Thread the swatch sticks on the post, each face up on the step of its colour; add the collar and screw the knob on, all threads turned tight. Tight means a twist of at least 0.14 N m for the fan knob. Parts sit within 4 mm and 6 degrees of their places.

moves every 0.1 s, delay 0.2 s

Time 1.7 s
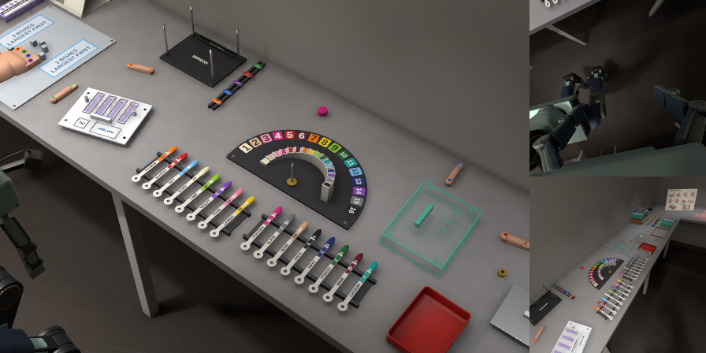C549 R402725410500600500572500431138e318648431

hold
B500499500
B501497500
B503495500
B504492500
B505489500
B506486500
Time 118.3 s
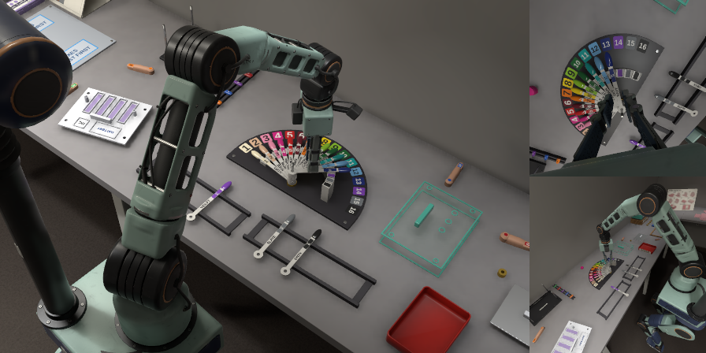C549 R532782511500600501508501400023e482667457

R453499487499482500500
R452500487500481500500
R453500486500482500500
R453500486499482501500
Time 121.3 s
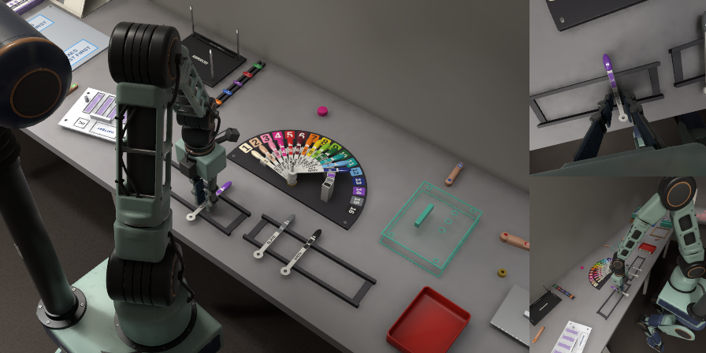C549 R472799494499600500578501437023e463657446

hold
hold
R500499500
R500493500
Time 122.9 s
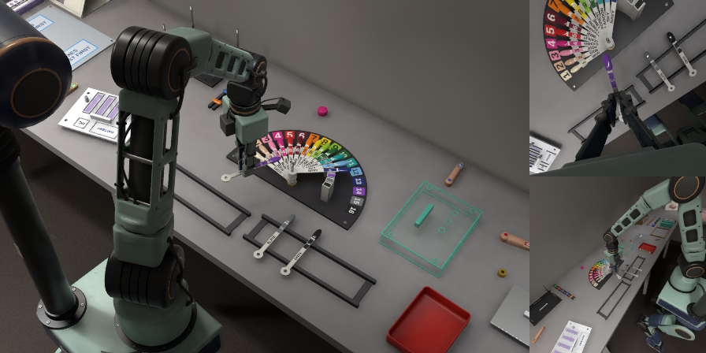C549 R498776500499600500544501410009e467653438

R539500509500518500500
R540500510501519500500
R540502509501519499500
R536504509500517499500
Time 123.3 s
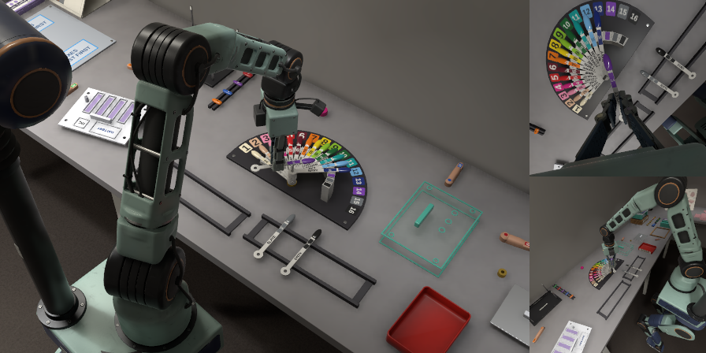C549 R515777505499600500517500401009e473658446

R532506508500515499500
R522508506500510499500
R512508503501505499500
R505505501501503499500
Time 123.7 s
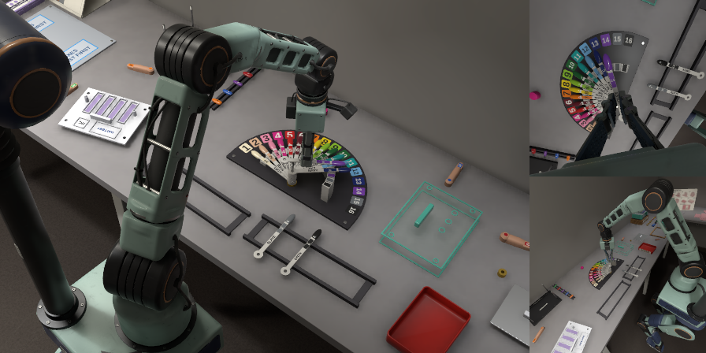C549 R531778509499600500490500400009e480664454

hold
hold
hold
hold
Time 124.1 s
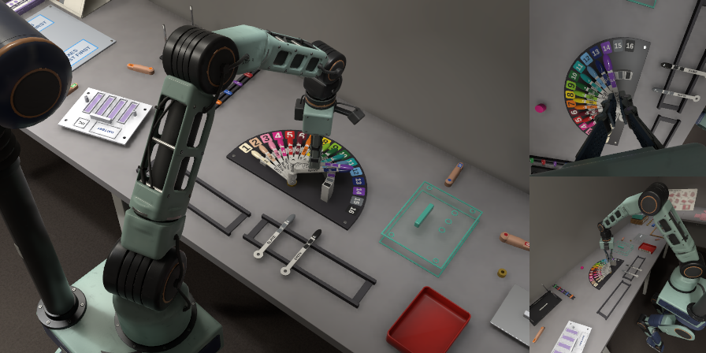C549 R534781509500600501485501401009e481666455

R500503500500499500500
R500506500
R500508500
R500510500
R500511500
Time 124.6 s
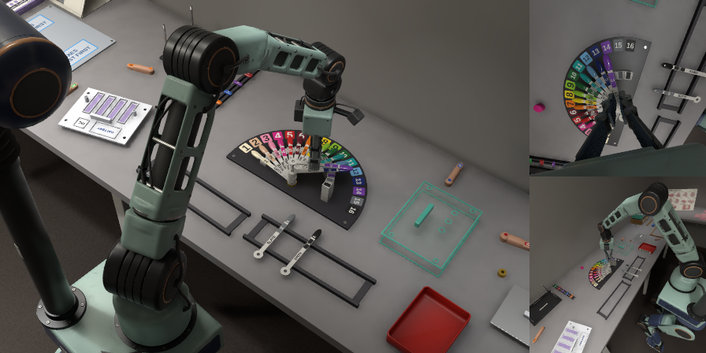C549 R534782509500600501486501401009e482667456

R500512500
R500510499e500504506
R500507499
R500503500
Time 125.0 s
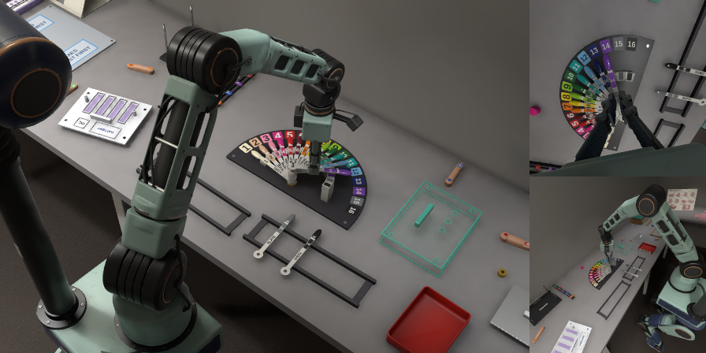C549 R534786509500600501486501401009e483668457

hold
hold
hold
R500500500500500500514
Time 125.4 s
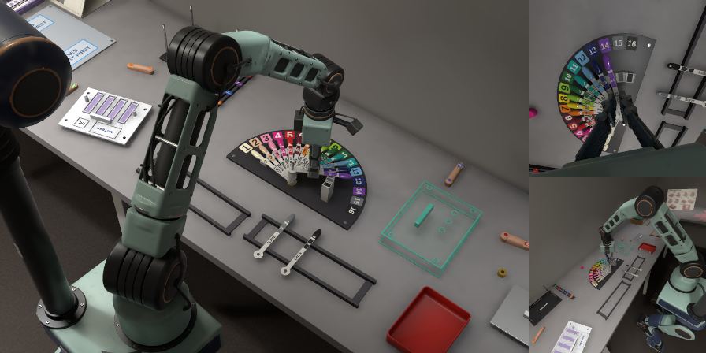C549 R534788509499600501486501401009e483669459

hold
hold
hold
R500497500
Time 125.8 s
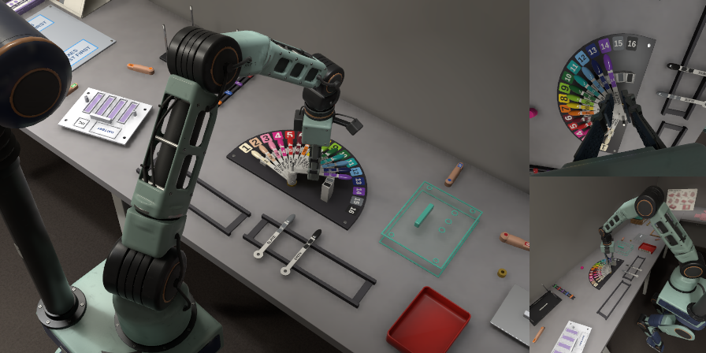C549 R534788509499600501486501401024e483669459

R500490500
R497482497500497500500
R493475490500492500500
R490478484500487500500
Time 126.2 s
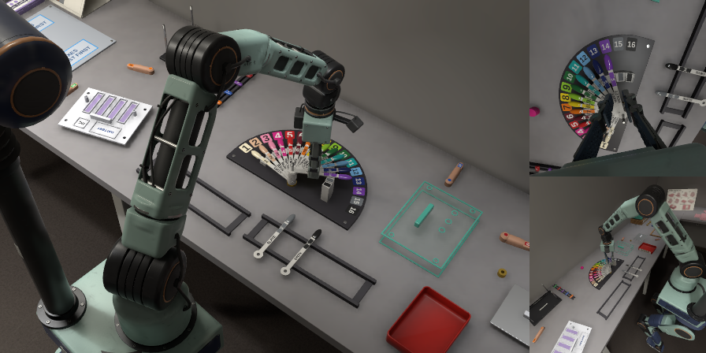C549 R534784509500600501487501401023e481667457

R487487479500483501500
R486497476499482501500
R486500475499482500500
R485500476500482500500
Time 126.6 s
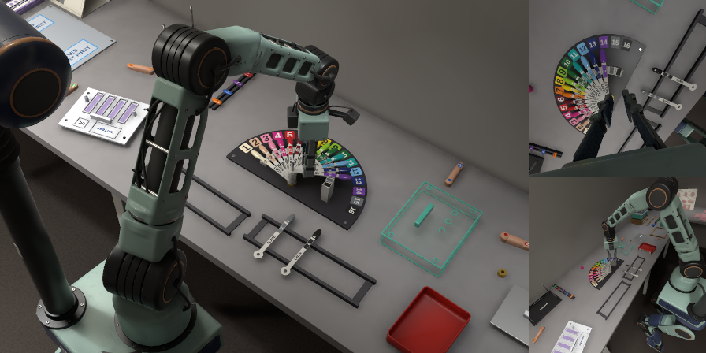C549 R529778501499600501508501400023e479661449

R485500476500481500500
R485501475499481500500
R486502476499482500500
R485503476500481501500
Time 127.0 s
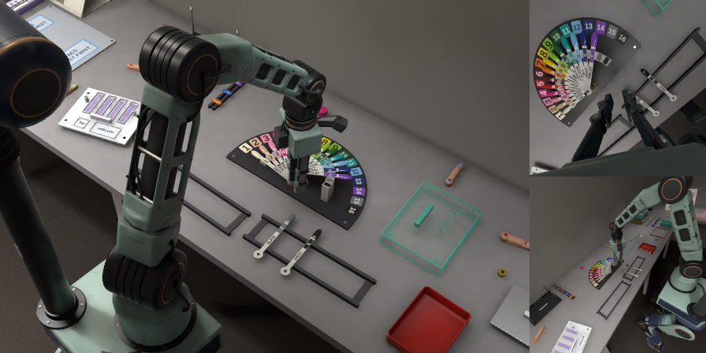C549 R522778489500600501539501408023e475655438

R485504475500481501500
R485506475500481500500
R485508476499482500500
R486514477499482500500
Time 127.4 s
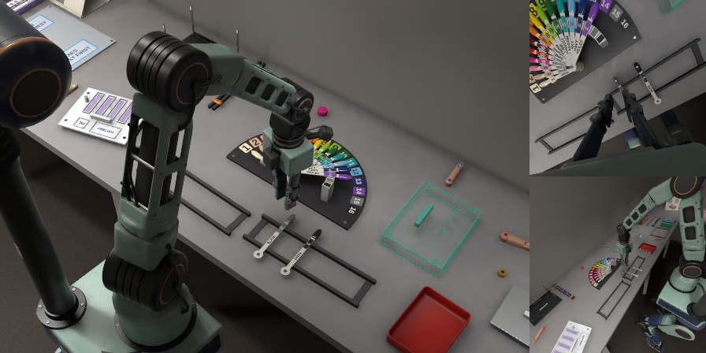C549 R516780480500600501561501421023e473652432

R488521479500484500500
R491523484500488500500
R496519493
R499512498
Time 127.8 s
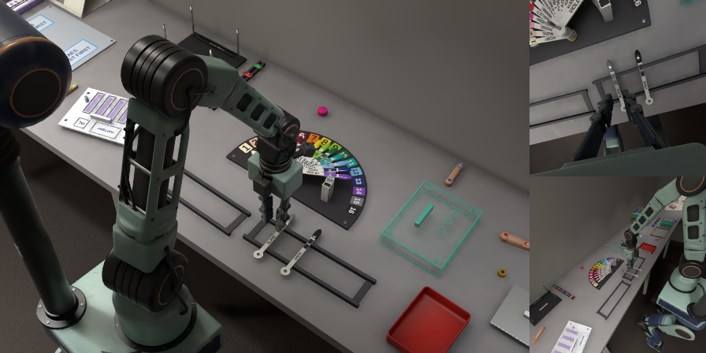C549 R511787470500600501579501439023e472650427

R500505500
R500501500500500500500
hold
hold
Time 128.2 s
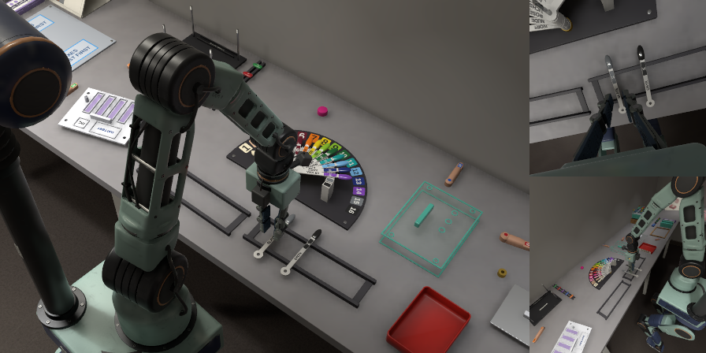C549 R510792469500600501581501441023e474652430

R500503500
R500507500
R500513500
R500517500
R500515500
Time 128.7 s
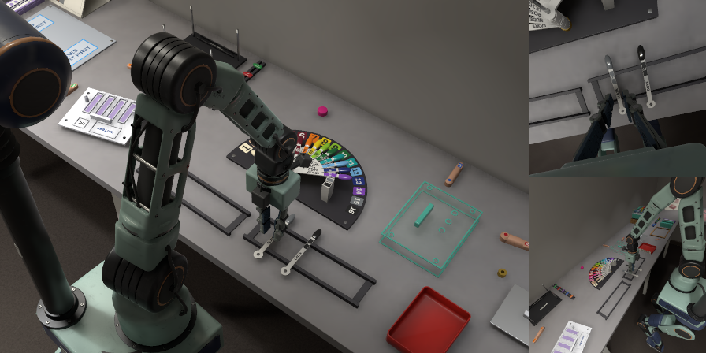C549 R510793469500600501581501441023e475652431

R500510500
hold
R500501500
hold
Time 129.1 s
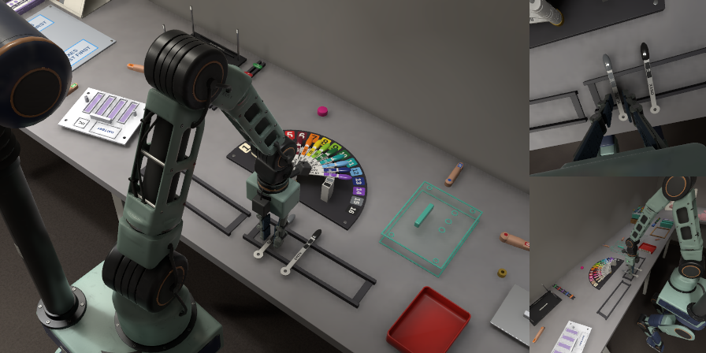C549 R510799469500600501581501441023e478655436

R500500500500500500477
hold
hold
hold
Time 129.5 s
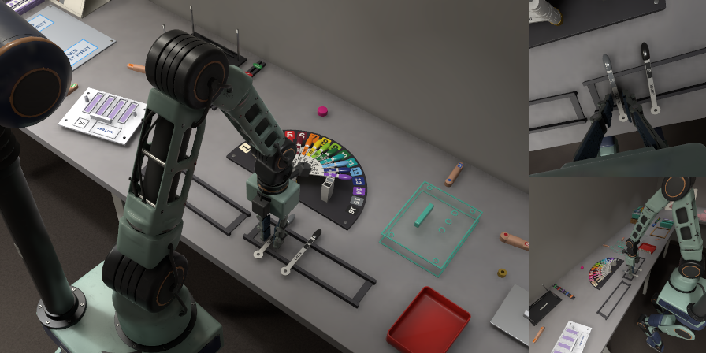C549 R510800469500600501581501441020e479655436

hold
hold
R500497500
R499491500
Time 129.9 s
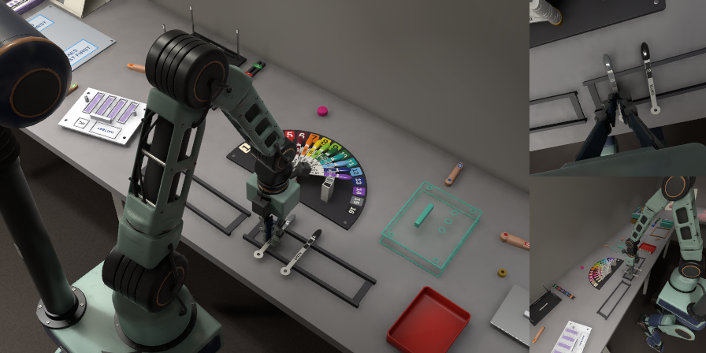C549 R510799469500600501581501441009e479655436

R500481502500501500500
R503470504499504500500
R506464509499508501500
R509467515500513501500
